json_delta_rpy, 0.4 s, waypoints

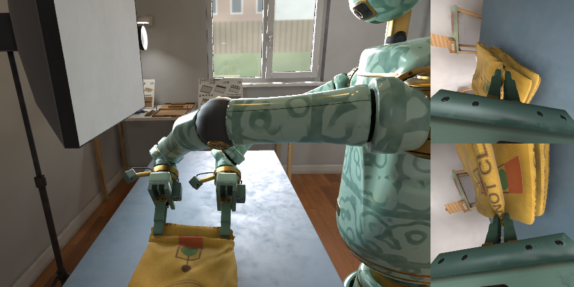R 400 177 92, -19 80 -57, 16 -55 -82, 8. L 541 217 95, -26 77 -58, 18 -56 -81, 8. Base. Camera 250 676 461, 30 -90 -30, -95 -31 -2

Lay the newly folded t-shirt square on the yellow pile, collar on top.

{"right": {"position": {"x": 1.2, "y": -7.9, "z": -3.3}, "rotation": {"roll": 0.0, "pitch": 0.5, "yaw": 0.0}, "grip": 0.06}, "left": {"position": {"x": 1.1, "y": -8.0, "z": -2.9}, "rotation": {"roll": 0.5, "pitch": 0.6, "yaw": 0.4}, "grip": 0.06}, "base": {"forward": -0.1, "left": 0.6, "turn_left": 0.0}}
